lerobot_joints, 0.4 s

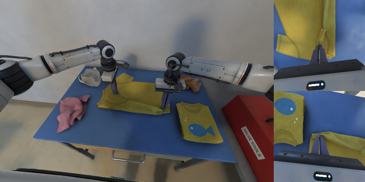R joints 85 23 -99 78 -85 84 -125, 479 -110 828, -16 0 -99, 0 100 0, 5. L joints 80 30 -86 77 82 -87 -44, 542 178 848, -1 0 -100, -100 1 1, 5. Torso joints 350. Base. Head 6 49. Camera 148 8 1316, 66 7 -75, 10 -99 0
{"right_j1.pos": 84.7, "right_j2.pos": 22.7, "right_j3.pos": -98.8, "right_j4.pos": 78.4, "right_j5.pos": -84.9, "right_j6.pos": 83.8, "right_j7.pos": -124.7, "right_grip.pos": 4, "left_j1.pos": 79.9, "left_j2.pos": 30.4, "left_j3.pos": -86.2, "left_j4.pos": 76.7, "left_j5.pos": 82.2, "left_j6.pos": -87.0, "left_j7.pos": -44.2, "left_grip.pos": 4, "t1.pos": 349.8, "forward.pos": 0.0, "left.pos": 0.0, "turn_left.pos": 0.0, "pan.pos": 5.8, "tilt.pos": 48.7}

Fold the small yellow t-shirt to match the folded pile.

{"right_j1.pos": 82.6, "right_j2.pos": 18.1, "right_j3.pos": -98.2, "right_j4.pos": 66.5, "right_j5.pos": -81.1, "right_j6.pos": 87.5, "right_j7.pos": -132.0, "right_grip.pos": 5, "left_j1.pos": 77.7, "left_j2.pos": 27.1, "left_j3.pos": -86.6, "left_j4.pos": 69.5, "left_j5.pos": 80.6, "left_j6.pos": -84.2, "left_j7.pos": -47.9, "left_grip.pos": 5, "t1.pos": 349.8, "forward.pos": 0.0, "left.pos": 0.0, "turn_left.pos": 0.0, "pan.pos": 5.6, "tilt.pos": 48.7}
